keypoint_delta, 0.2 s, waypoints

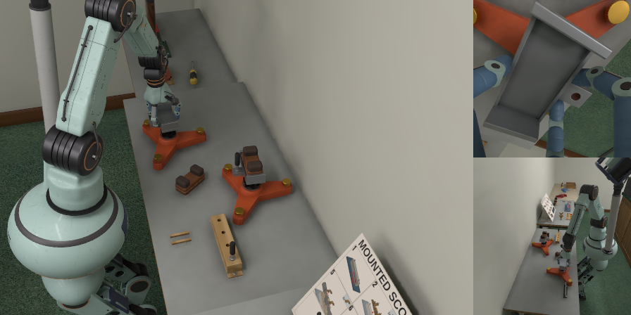R -251 1106 1428, 4 100 -1, -96 3 -29, 56, tips 0 -53 146, 23 18 145, -20 18 144. Base. Camera 1237, 1 67 74, 100 -1 0

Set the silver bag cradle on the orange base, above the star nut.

R500500500535498510465500489t500483500i528513501m471513502 B500500500
